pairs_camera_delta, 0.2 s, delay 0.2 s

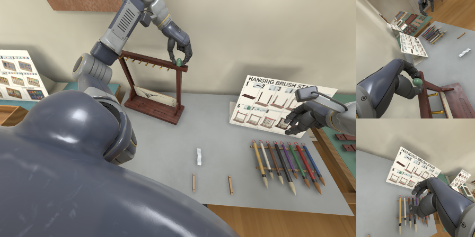R 359 25 380, -1 54 84, 55 -70 45, 28, tips 15 25 125, 24 68 126, 6 68 126, -10 40 66, -22 39 60. L 4 -252 521, 0 54 84, -99 -14 9, 25, tips 17 -26 124, 24 -66 125, 6 -68 125, -10 -41 58, -22 -41 52. Base. Head 34 57. Camera 675, 0 -54 -84

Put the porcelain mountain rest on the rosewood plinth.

R: position x=+0 y=+0 z=+0 rotation rx=+0.0 ry=-0.1 rz=+0.0 thumb thumb_x=+0 thumb_y=+0 thumb_z=+0 index index_x=+0 index_y=+0 index_z=+0 middle middle_x=+0 middle_y=+0 middle_z=+0 ring ring_x=+0 ring_y=+0 ring_z=+0 little little_x=+0 little_y=+0 little_z=+0 | L: position x=+1 y=+0 z=+0 rotation rx=-0.1 ry=-4.1 rz=-6.3 grip=+3 thumb thumb_x=-1 thumb_y=+1 thumb_z=+0 index index_x=+0 index_y=-2 index_z=+0 middle middle_x=+0 middle_y=-1 middle_z=+0 ring ring_x=+0 ring_y=+1 ring_z=+6 little little_x=+1 little_y=+3 little_z=+5 | base forward=+0 left=+0 turn_left=+0.0
